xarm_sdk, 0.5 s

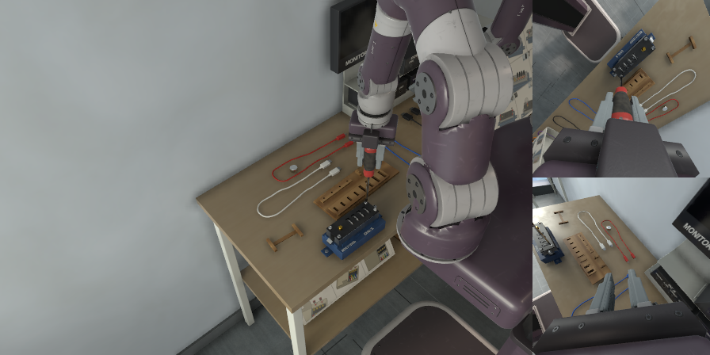R 409 -192 218, 52 53 -67, 84 -45 29, 26. L 319 71 217, 1 0 -100, 80 59 0, 30. Base. Camera -156 618 940, 60 -34 -73, -59 -80 -11
right.set_servo_cartesian([408.6, -191.6, 218.2, 156.5, -42.7, 78.2])
right.set_gripper_position(237)
left.set_servo_cartesian([319.4, 71.0, 217.3, 179.7, 0.3, 126.5])
left.set_gripper_position(271)
base.move(0.0, 0.0, 0.0)

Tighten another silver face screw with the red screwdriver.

right.set_servo_cartesian([408.6, -191.6, 218.1, 156.6, -42.7, 78.2])
left.set_servo_cartesian([319.2, 70.8, 211.6, 179.7, 0.3, 132.8])
left.set_gripper_position(3)
